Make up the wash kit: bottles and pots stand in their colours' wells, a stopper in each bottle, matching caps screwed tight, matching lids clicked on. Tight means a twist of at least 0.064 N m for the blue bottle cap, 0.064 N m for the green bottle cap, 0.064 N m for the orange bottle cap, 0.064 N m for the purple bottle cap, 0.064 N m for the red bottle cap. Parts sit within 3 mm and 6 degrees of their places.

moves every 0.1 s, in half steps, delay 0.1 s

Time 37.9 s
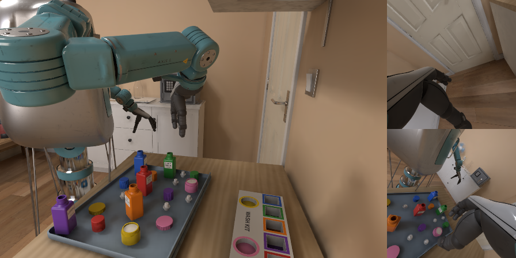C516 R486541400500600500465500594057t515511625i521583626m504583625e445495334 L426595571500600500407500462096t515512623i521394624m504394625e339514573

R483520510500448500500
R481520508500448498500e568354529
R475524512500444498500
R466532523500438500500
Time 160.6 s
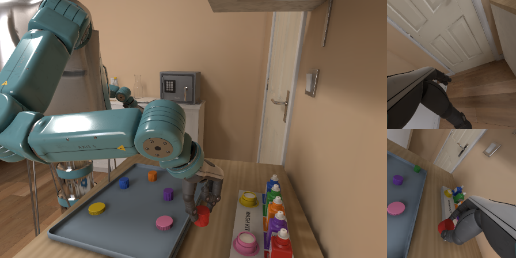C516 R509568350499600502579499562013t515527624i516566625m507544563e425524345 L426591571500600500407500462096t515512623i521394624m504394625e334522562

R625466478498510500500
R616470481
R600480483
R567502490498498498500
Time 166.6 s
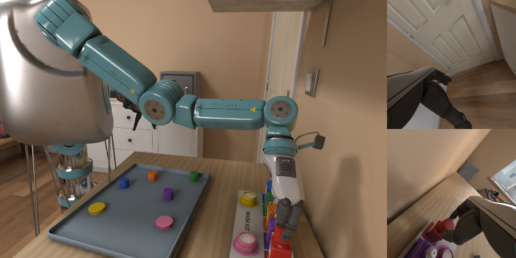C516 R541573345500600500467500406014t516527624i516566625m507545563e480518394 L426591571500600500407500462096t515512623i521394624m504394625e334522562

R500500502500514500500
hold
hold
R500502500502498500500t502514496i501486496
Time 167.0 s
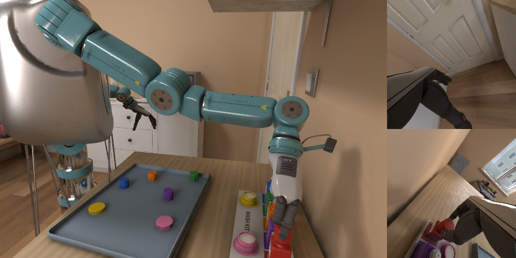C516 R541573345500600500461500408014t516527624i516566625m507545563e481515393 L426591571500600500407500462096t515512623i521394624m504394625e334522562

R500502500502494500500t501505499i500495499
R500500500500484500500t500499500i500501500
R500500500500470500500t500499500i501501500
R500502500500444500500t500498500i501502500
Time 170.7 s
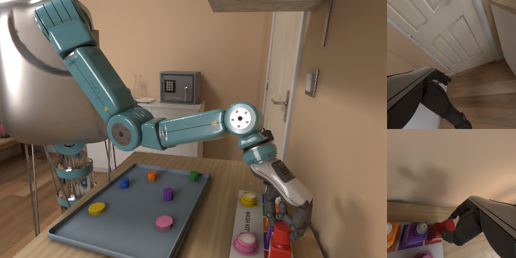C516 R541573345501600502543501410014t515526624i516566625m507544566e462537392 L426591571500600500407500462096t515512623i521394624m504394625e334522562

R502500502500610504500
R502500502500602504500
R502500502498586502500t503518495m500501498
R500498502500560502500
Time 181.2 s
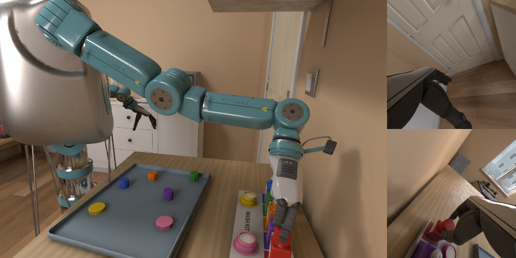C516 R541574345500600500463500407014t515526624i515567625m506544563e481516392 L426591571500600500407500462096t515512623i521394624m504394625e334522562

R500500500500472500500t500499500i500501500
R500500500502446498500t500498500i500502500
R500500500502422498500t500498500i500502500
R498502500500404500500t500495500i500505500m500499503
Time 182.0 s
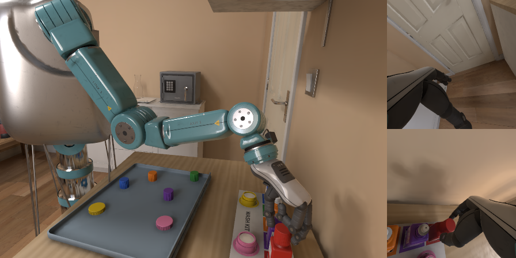C516 R541574345500600500571500429024t515520624i515574626m506543570e457539388 L426591571500600500407500462096t515512623i521394624m504394625e334522562

R500498500500388500500
R500498498502388498500m500500502
R500500498502388498500
R500500498502390500500m500500501
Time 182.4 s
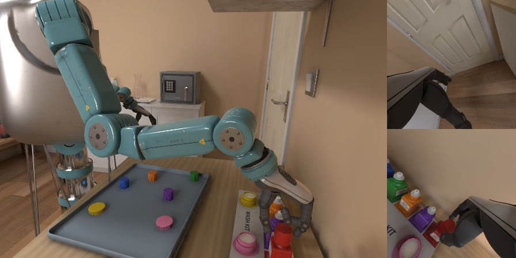C516 R541574345500600500600500503024t515520624i515574626m506543574e452535370 L426591571500600500407500462096t515512623i521394624m504394625e334522562

R500500498502394500500e553428445
R502498498502406500500
R502498498502424500500
R498496498502448500500
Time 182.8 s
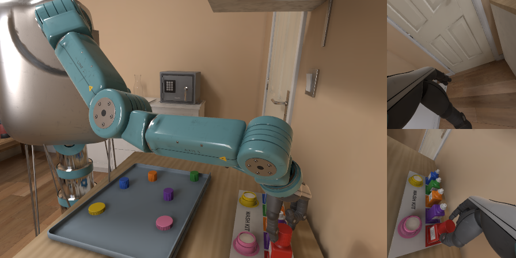C516 R541574345500600500575500566024t515520624i515574626m506543574e465519361 L426591571500600500407500462096t515512623i521394624m504394625e334522562

R496498498500474500500
hold
R500500500500500500500
hold
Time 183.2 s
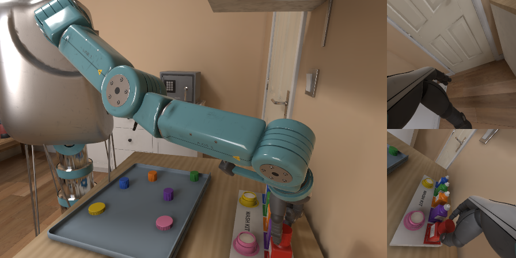C516 R541574345500600501568499574024t515520624i515574626m506543574e468513361 L426591571500600500407500462096t515512623i521394624m504394625e334522562

R500500500500502500500t500505500i500494500
R500500500500504500500t500511500i500489500
R500500500500510500500t500512500i500488500
R500500500500520500500t500503499i500496499
R500502500500538500500t501513496i502485495m500500498
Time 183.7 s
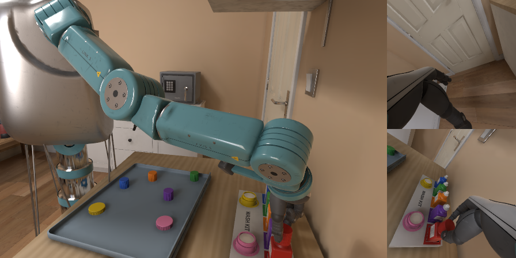C516 R541574345500600501571500570014t515526625i515567626m506543574e465517361 L426591571500600500407500462096t515512623i521394624m504394625e334522562

R500502500500564500500t503526490i504474489m500500497
R500502500500582500500t504533487i505469486m500500497
R498502500500592500500m500500497e448570543
R500502502500598500500t504533487i506469486m500500497
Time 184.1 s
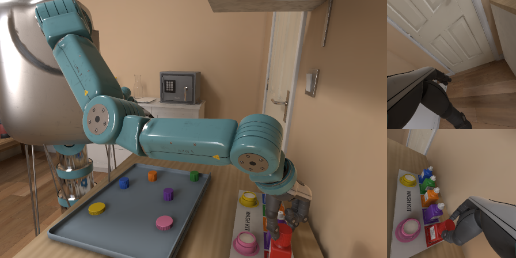C516 R541574345500600500596500529013t514527624i516565625m506544571e453532366 L426591571500600500407500462096t515512623i521394624m504394625e334522562

R500502502500600500500m500500497
R500502500500600500500t507532487m500500497
R502502500500600502500
R502502502500596502500m500500497
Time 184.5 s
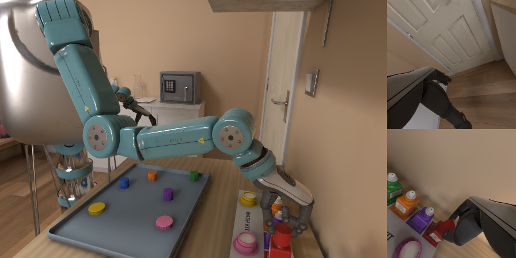C516 R541574344501600501591500458013t514527624i515565625m507544568e453540380 L426591571500600500407500462096t515512623i521394624m504394625e334522562

R502502502500588502500
R500500502500576502500m500500497
R500500502500558502500
R502500502500542502500
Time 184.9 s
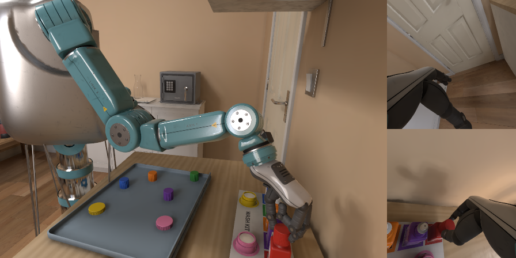C516 R541574345500600501551501414013t515527624i515565625m507544564e461537391 L426591571500600500407500462096t515512623i521394624m504394625e334522562

R502502502500536500500i506469487m500501499
R502500502500536500500
R500500502500536502500
R500502500500536502500
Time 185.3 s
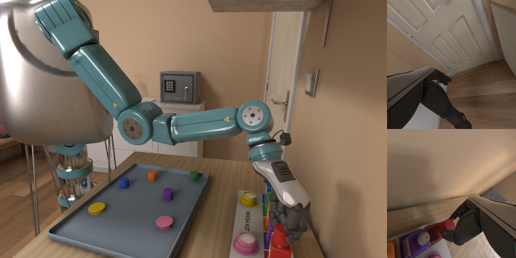C516 R541574345501600501525500403013t515527624i515565625m507545563e466534393 L426591571500600500407500462096t515512623i521394624m504394625e334522562

R500502500500536500500
R500500502500536500500
R500500502500536500500
R500500500500534500500
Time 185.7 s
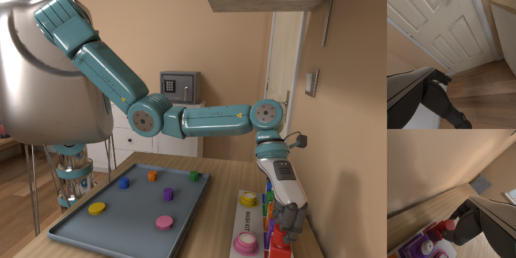C516 R541574345500600500499500400013t514527624i515565625m507545563e472528394 L426591571500600500407500462096t515512623i521394624m504394625e334522562

R500500500500524500500
R500500500500494500500
hold
hold
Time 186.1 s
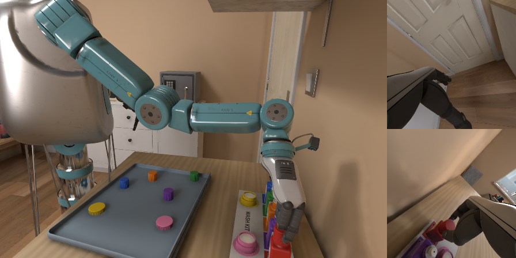C516 R541574345501600500491500400013t514527624i515565625m507545563e473527394 L426591571500600500407500462096t515512623i521394624m504394625e334522562

hold
hold
R500500500500498500500t504525492i504476491
R500500500500494500500t501509498i501491498
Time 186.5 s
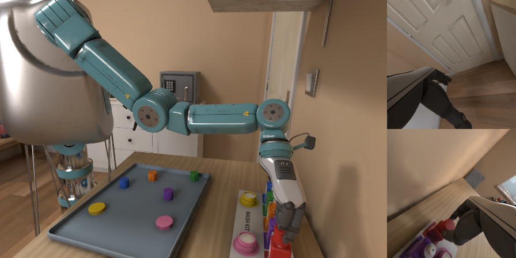C516 R541574345501600500493500400013t515527624i515566625m507545563e473527394 L426591571500600500407500462096t515512623i521394624m504394625e334522562

R500500500500484500500t500499500i500501500
R500500500500470500500t500499500i500501500
R500500500500440500500t500499500i500501500
R500500500500414500500t500498500i500502500
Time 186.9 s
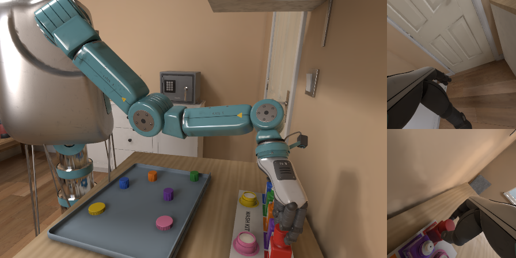C516 R541574345500600500517500402017t515525624i515568626m507545563e467533394 L426591571500600500407500462096t515512623i521394624m504394625e334522562

R498500500500416500500t500494500i501505500m500500502
R500500500500436500500t500493500i501507500m500499506
R500500500500464500500t500496500i500504500m500498507
R500500500m500499507
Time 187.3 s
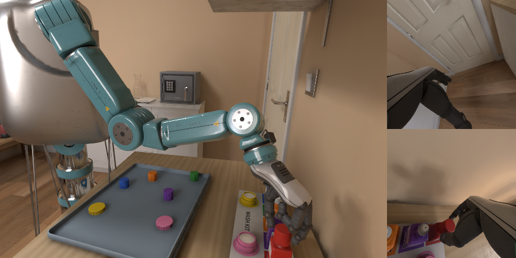C516 R541574345500600500560500420025t515519624i515574626m507543568e458539389 L426591571500600500407500462096t515512623i521394624m504394625e334522562

Rm500500505
Rt500501500
Rt500504500i500496500m500501502
Rt500509500i500491500
Rt501512500i501487500
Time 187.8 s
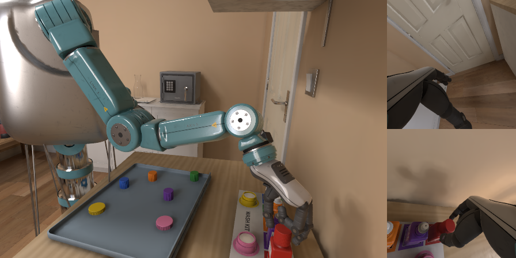C516 R541574345500600500561500421022t515521624i515572626m507544573e458539389 L426591571500600500407500462096t515512623i521394624m504394625e334522562

Rt500506500i500496500
Rt501508498i502490497m500500499
Rt502520493i503478492m500500497
Rt503531487i505468485
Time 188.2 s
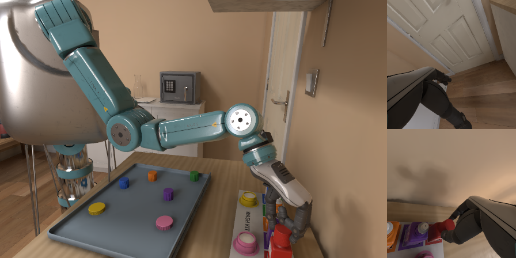C516 R541574345500600500561500421014t515526625i515567626m507544573e458539389 L426591571500600500407500462096t515512623i521394624m504394625e334522562

Rt503532487i505469486m500500497
Rt503532487i505468486m500500497
Rm500500497
Rm500500497
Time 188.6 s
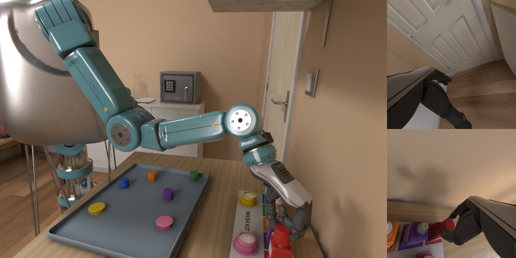C516 R541574345500600500560500420013t516527624i517566625m507544569e458539389 L426591571500600500407500462096t515512623i521394624m504394625e334522562

hold
Rm500500497
R500500500500506500500
R500500500500512500500m500500497
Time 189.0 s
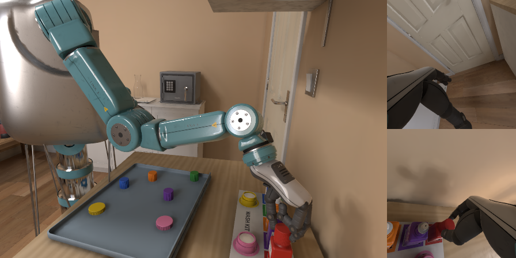C516 R541574345500600500559500419013t515528624i517566625m507544565e458539389 L426591571500600500407500462096t515512623i521394624m504394625e334522562

R500500500500516500500
R500500500500520500500
R500500500500524500500t505532488m500501499
R500500500500526500500
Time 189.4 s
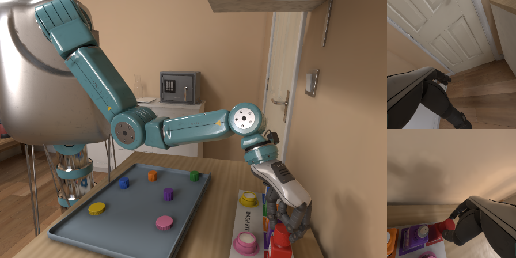C516 R541574345501600500547500412013t514528624i517566625m507544563e461537392 L426591571500600500407500462096t515512623i521394624m504394625e334522562

R500500500500526500500
R500500500500526500500
R500500500500524500500t508532487
R500500500500524500500
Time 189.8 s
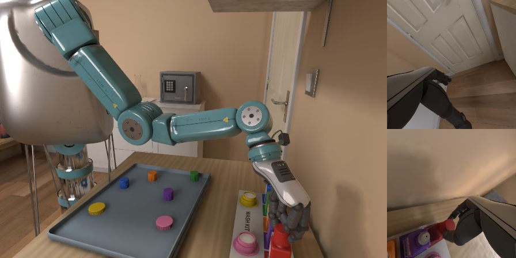C516 R541574345501600500530500405013t511528624i518565625m507545563e465535394 L426591571500600500407500462096t515512623i521394624m504394625e334522562

R500500500500526500500
R500498500500526500500t511532487
R500500500500498500500
Rt514532487
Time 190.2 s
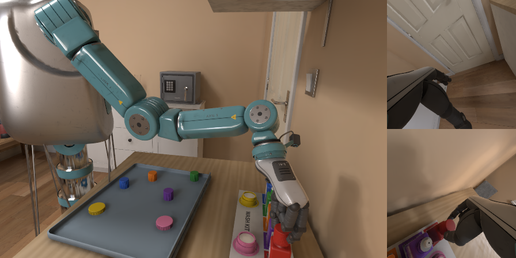C516 R541574345501600500519500402012t509528623i518565625m507545563e467533395 L426591571500600500407500462096t515512623i521394624m504394625e334522562

hold
hold
Rt514533487
Rt513528490i502472489
Rt505512497i500488496
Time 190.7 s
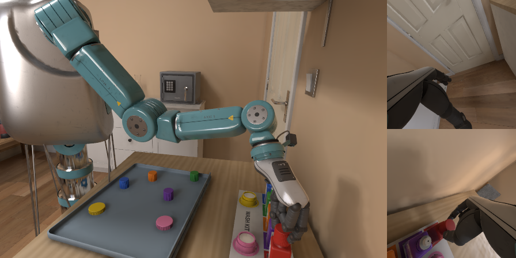C516 R541574345501600500522500403013t511528624i517565625m507545563e466534394 L426591571500600500407500462096t515512623i521394624m504394625e334522562

R500498500500502502500t499500500i501500500
Rt500499500i502501500
R500496500t500499500i501502500
R500496500500500500500t501499500i501502500
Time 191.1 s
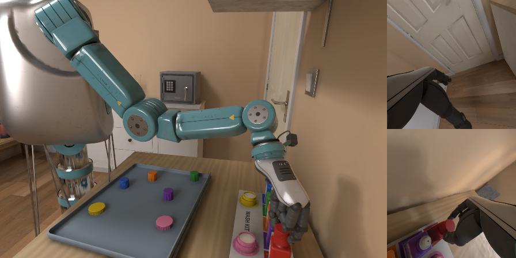C516 R541574345500600500522500402016t509525624i518568626m507545563e467533394 L426591571500600500407500462096t515512623i521394624m504394625e334522562

R500494500t502496500i501504500m500500501
R500480500t503489500i499510500m500499505
R498458502500496500500t504490500i498509500m500498507
R484440519500488500500t503494500i497506500m500498508
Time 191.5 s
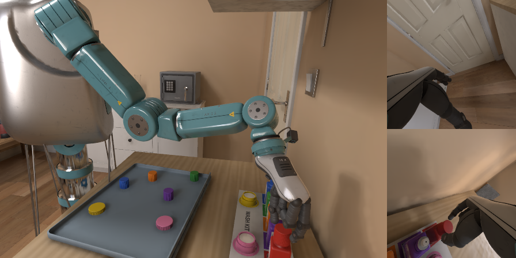C516 R541569345500600500523500403028t513517624i517576626m507544567e467533395 L426591571500600500407500462096t515512623i521394624m504394625e334522562

R464436541500480500500t502498500m499500506
R440456563500470500500e438548516
R424482581500458502500m500501502e409560505
R415506588500450502500e385560481
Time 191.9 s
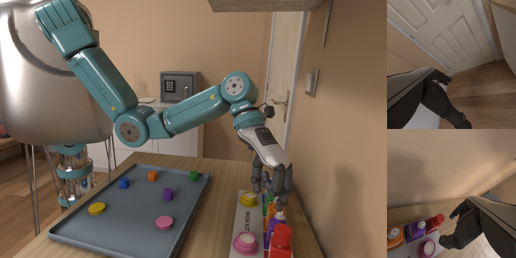C516 R530560357501600499543499410031t514515624i515578626m506544573e455542398 L426591571500600500407500462096t515512623i521394624m504394625e334522562

R413520590502444502500m500500501e370548447
R417526589502438502500e372532433
R422528583502434502500e381518442
R428526578502434502500e391504443
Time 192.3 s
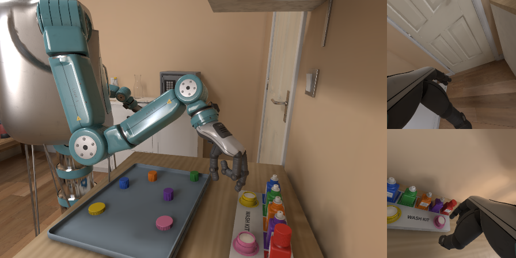C516 R512564375501600499577499437031t514515624i515578626m506544574e428550386 L426591571500600500407500462096t515512623i521394624m504394625e334522562

R431524574502436502500e401492446
R435524568502436502500
R437524566502434502500
R440522565502434500500
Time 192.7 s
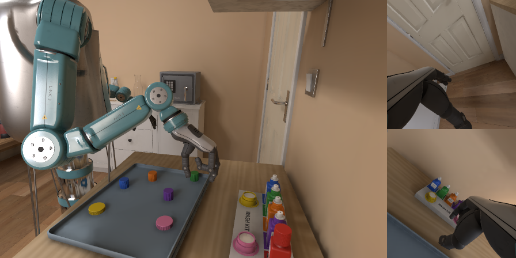C516 R498569390500600499598500479031t514515624i515578626m506544574e409547377 L426591571500600500407500462096t515512623i521394624m504394625e334522562

R440522563502436500500
R442526561502436500500
R444530559502436502500
R447538555502436502500
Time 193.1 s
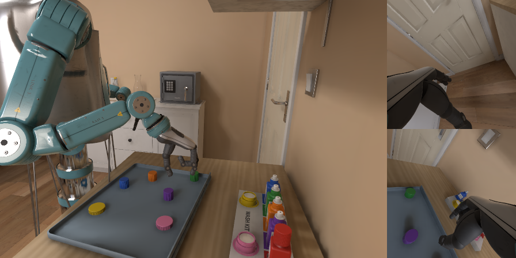C516 R486574402500600499597500526031t514515624i515578626m506544574e398541367 L426591571500600500407500462096t515512623i521394624m504394625e334522562

R453548550502438500500
R467552533502452500500
R484550517502470500500
R495536506500484500500
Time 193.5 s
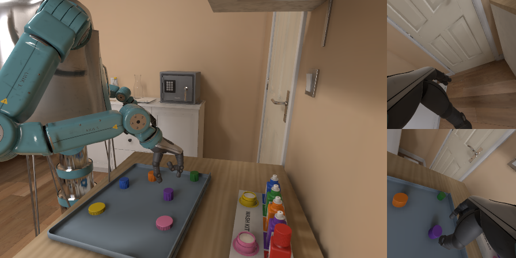C516 R479584410500600500582500557031t514515624i515578626m506544574e398535359 L426591571500600500407500462096t515512623i521394624m504394625e334522562

R500520500
R500508500
hold
hold
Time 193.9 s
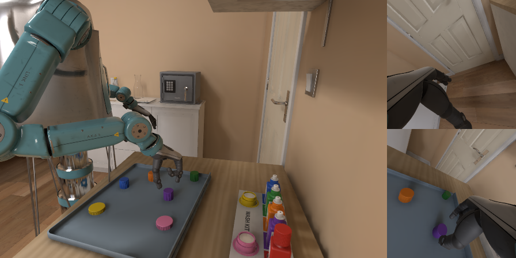C516 R479587410500600500580500560031t514515624i515578626m506544574e398535358 L426591571500600500407500462096t515512623i521394624m504394625e334522562

R500518498t501502501i500498500
R498536498t501505501i500495500
R498538498t501505500i500495500
R500528500t500505500i500494500
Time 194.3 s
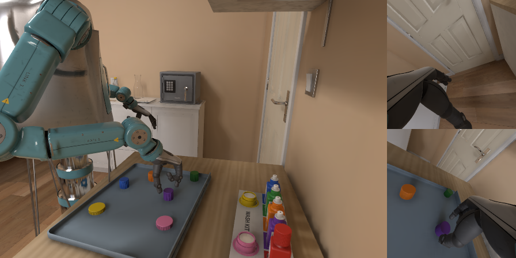C516 R478592410500600500580500560026t515519625i516574626m506544574e398536359 L426591571500600500407500462096t515512623i521394624m504394625e334522562

R500516500t500505500i500494500
Rt500504500i500494500
Rt500505500i500494500
R500500500t500505500i500494500
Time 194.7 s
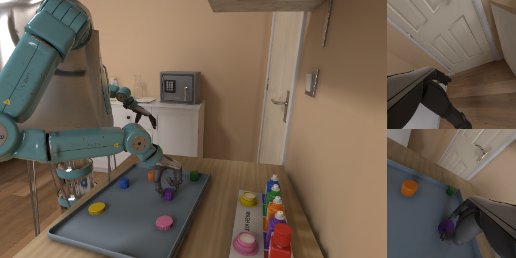C516 R478594410500600500580500559017t515524625i516568626m506544574e398536360 L426591571500600500407500462096t515512623i521394624m504394625e334522562

Rt500505500i500494500
R500498500t500504499i500495499
R506482497500506500500t500511497i501488496m500500497
R515462489500514500500t501518494i502482493
R532450477502526500500t502519495i503482494m500500497
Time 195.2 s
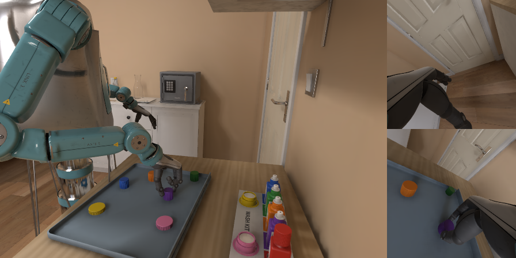C516 R479592409500600500582500557015t515525625i515565626m506544573e398536360 L426591571500600500407500462096t515512623i521394624m504394625e334522562

R554446461500536500500t502521494i503482494m500500497
R576452445500542502500m500500497
R588458436500544500500m500500497
R595464429500540500500t502520494m500500497
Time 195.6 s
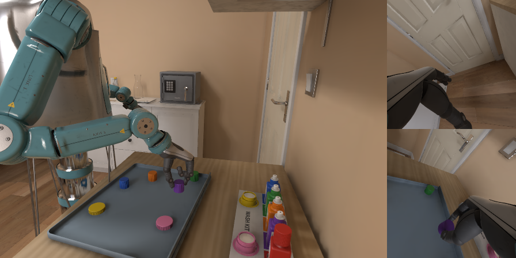C516 R492581400500600500594500533014t515525624i515564625m506544569e405540364 L426591571500600500407500462096t515512623i521394624m504394625e334522562

R597466427498536500500
R597468427498530500500m500500497
R595468427500522500500
R593464427500508500500t501519495m500500497
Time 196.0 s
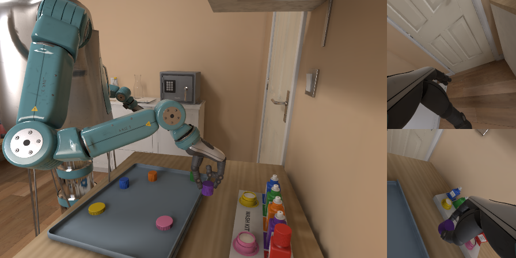C516 R513574385499600500600501509014t515526624i515565625m506544566e423541363 L426591571500600500407500462096t515512623i521394624m504394625e334522562

R591462426498496498500
R589460426498478498500
R587458428500462500500m500501499e588440464
R579460433500452500500
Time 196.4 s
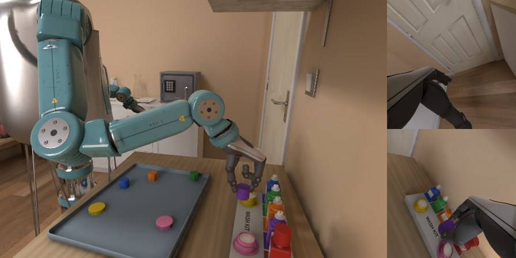C516 R532566369499600500598501518014t515526624i515565625m506544563e442531356 L426591571500600500407500462096t515512623i521394624m504394625e334522562

R566470442500450498500
R542496460500460498500
R520520480500474498500
R507524493
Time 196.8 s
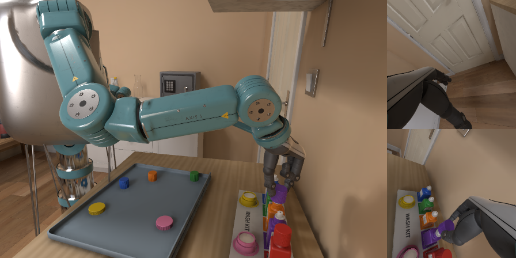C516 R544562359499600501588500547014t515526624i515565625m506545563e455521354 L426591571500600500407500462096t515512623i521394624m504394625e334522562

R500514498498496500500
R498508500
hold
hold
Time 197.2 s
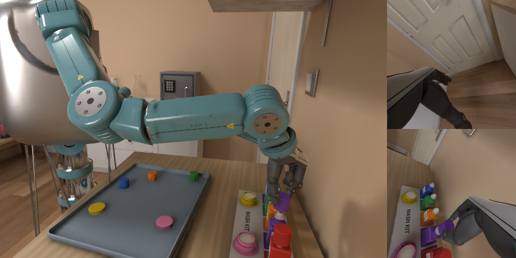C516 R544565359500600500586500551014t515526624i515565625m506545563e455521355 L426591571500600500407500462096t515512623i521394624m504394625e334522562

hold
hold
R502504502
R502510504
R502512502
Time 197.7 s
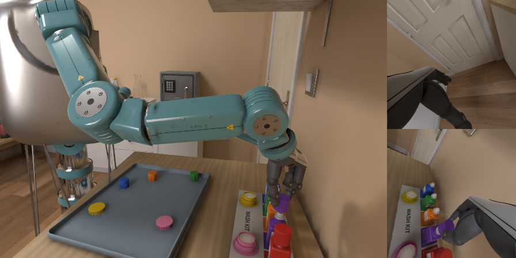C516 R545566359500600500586500550014t515526624i515565625m506545563e455522355 L426591571500600500407500462096t515512623i521394624m504394625e334522562

R500510500
R500510500
R500512500
R500512500
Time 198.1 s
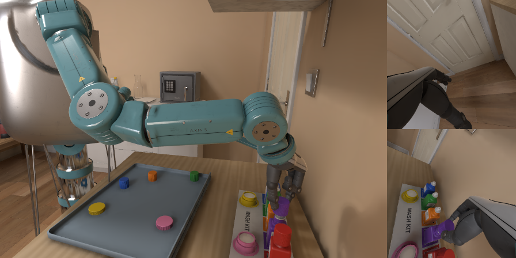C516 R545568359500600500586500550014t515526624i515565625m506545563e455522356 L426591571500600500407500462096t515512623i521394624m504394625e334522562

R500512500
R500512500
R500510500
R500510500
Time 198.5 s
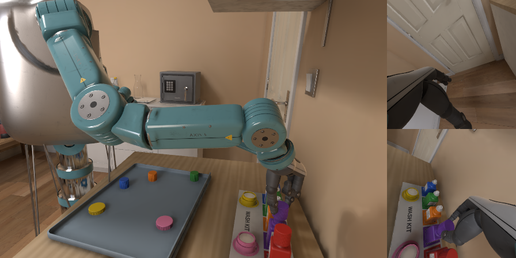C516 R545571359500600500586500550014t515526624i515565625m506545563e456523357 L426591571500600500407500462096t515512623i521394624m504394625e334522562

R500512500
R500512500
R500510500
R500506500
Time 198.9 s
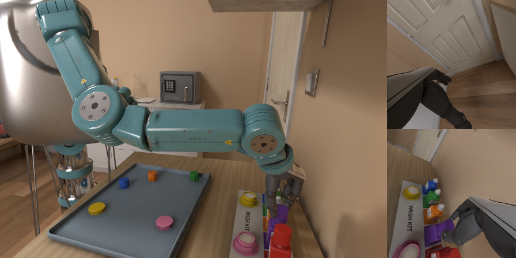C516 R545573359500600500586500550014t515526624i515565625m506545563e456523357 L426591571500600500407500462096t515512623i521394624m504394625e334522562

hold
R500500500
hold
hold
hold
